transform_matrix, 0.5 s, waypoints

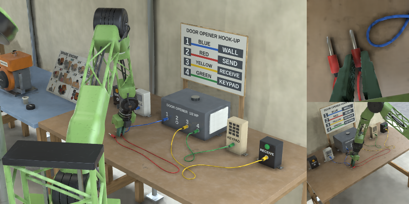R 844 14 800, 26 27 -93, 72 -70 0, 12. Base. Camera -1322 -487 1880, 92 14 -38, 14 -99 -2
matrix: 0.646 0.719 0.258 0.844 0.668 -0.695 0.267 0.014 0.371 0.000 -0.929 0.800; gripper: 0.012
base: 0.000 0.000 0.000

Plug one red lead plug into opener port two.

matrix: 0.729 0.638 0.248 0.847 0.605 -0.770 0.202 -0.005 0.320 0.003 -0.947 0.840; gripper: 0.000
